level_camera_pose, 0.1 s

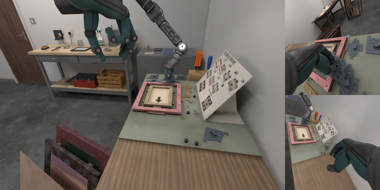R -72 93 339, 0 100 0, 88 0 47, 34, tips 15 22 124, 24 71 125, 6 71 125, -10 40 66. L 179 473 1036, 0 100 0, 84 0 55, 7, tips 15 -35 124, 23 -57 125, 6 -57 125, -10 -43 55. Base. Camera 1392, -2 52 86, 100 5 0
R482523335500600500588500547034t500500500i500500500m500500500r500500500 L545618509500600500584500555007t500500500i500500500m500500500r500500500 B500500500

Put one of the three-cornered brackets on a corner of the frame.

L544617494500600500584500555000t502484494i499508497m499507497r500501500
